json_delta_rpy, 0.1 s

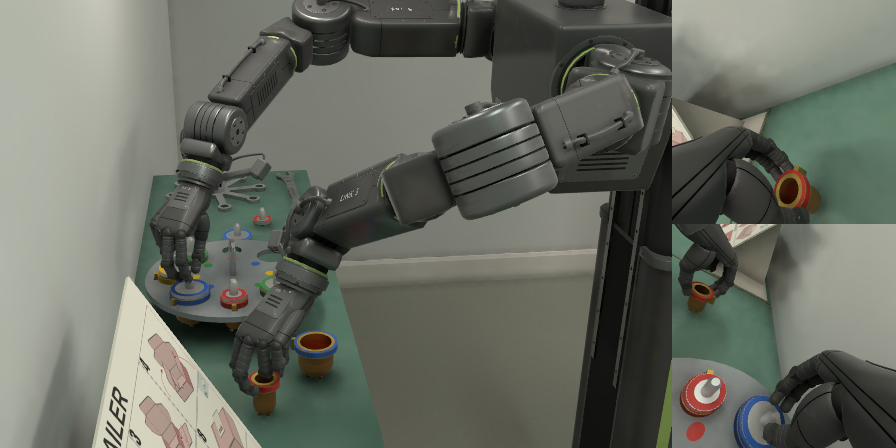R 597 62 880, 0 0 -100, 57 82 0, 16, tips 12 24 104, 21 52 105, 6 54 105, -8 35 47, -18 35 43. L 506 261 830, 0 1 -100, -76 -65 0, 32, tips 13 -17 104, 20 -61 105, 5 -62 105, -8 -34 54, -18 -33 49. Base. Camera 539 1175 1419, -12 -91 -39, -99 13 1

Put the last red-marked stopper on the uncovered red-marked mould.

{"right": {"position": {"x": -3.1, "y": -9.7, "z": 3.0}, "rotation": {"roll": 0.0, "pitch": 0.1, "yaw": -0.5}, "grip": 0.29, "thumb": {"thumb_x": 0.0, "thumb_y": -2.7, "thumb_z": 0.0}, "index": {"index_x": 0.0, "index_y": 3.6, "index_z": 0.0}, "middle": {"middle_x": -0.2, "middle_y": 3.6, "middle_z": 0.0}}, "left": {"grip": 0.20, "thumb": {"thumb_x": 0.0, "thumb_y": -1.0, "thumb_z": -0.2}, "index": {"index_x": 0.0, "index_y": 2.2, "index_z": 0.4}, "middle": {"middle_x": 0.0, "middle_y": 3.0, "middle_z": -0.4}, "little": {"little_x": 0.1, "little_y": -0.5, "little_z": -1.0}}}
